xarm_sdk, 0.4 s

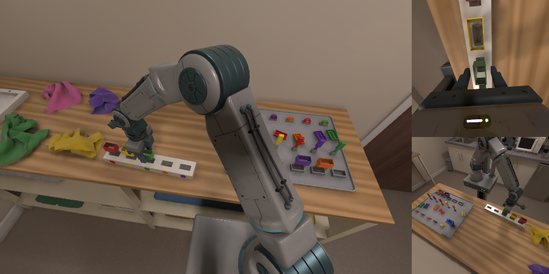R 364 449 941, -1 0 -100, 100 -6 -1, 48. Base. Camera -2 161 1573, 60 9 -79, 15 -99 0
arm.set_servo_cartesian([363.9, 449.3, 941.0, -179.3, 0.0, 86.3])
arm.set_gripper_position(369)
base.move(0.0, 0.0, 0.0)

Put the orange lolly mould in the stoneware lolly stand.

arm.set_servo_cartesian([364.1, 448.2, 964.8, -179.3, 0.0, 86.4])
base.move(0.2, 0.0, 0.0)
